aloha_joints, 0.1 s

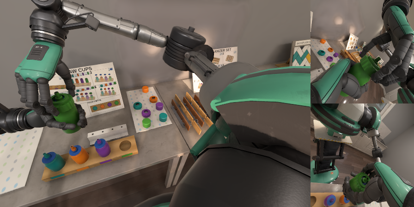R joints 91 35 -74 86 128 -94 -72, 412 -58 391, -1 6 -100, -64 77 5, 60, tips 15 12 125, 21 86 125, 4 87 125, -12 81 122, -27 83 110. L joints 59 20 -62 69 141 -83 2, 379 -62 333, -94 -32 -9, -33 94 4, 11, tips 16 -27 122, 21 -59 123, 5 -47 121, -12 -53 120, -28 -66 108. Torso joints 391. Base. Head -44 42. Camera 67 -58 615, 52 -52 -68, -70 -72 1
[1.033, 0.348, -1.078, 1.206, 2.459, -1.457, 0.043, 0.12, 0.016, -0.027, 0.122, 0.021, -0.059, 0.123, 0.005, -0.047, 0.121, -0.012, -0.053, 0.120, -0.028, -0.066, 0.108, 1.595, 0.613, -1.285, 1.498, 2.238, -1.648, -1.257, 0.63, 0.015, 0.012, 0.125, 0.021, 0.086, 0.125, 0.004, 0.087, 0.125, -0.012, 0.081, 0.122, -0.027, 0.083, 0.110, 0.391, 0.000, 0.000, 0.000, -0.773, 0.741]

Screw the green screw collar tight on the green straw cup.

[1.034, 0.344, -1.078, 1.199, 2.460, -1.459, 0.043, 0.00, 0.017, -0.052, 0.115, 0.021, -0.050, 0.121, 0.005, -0.046, 0.121, -0.012, -0.050, 0.119, -0.026, -0.064, 0.108, 1.597, 0.613, -1.287, 1.497, 2.236, -1.647, -1.254, 0.58, 0.015, 0.016, 0.124, 0.021, 0.083, 0.125, 0.004, 0.085, 0.125, -0.012, 0.080, 0.122, -0.027, 0.082, 0.110, 0.391, 0.000, 0.000, 0.000, -0.771, 0.741]
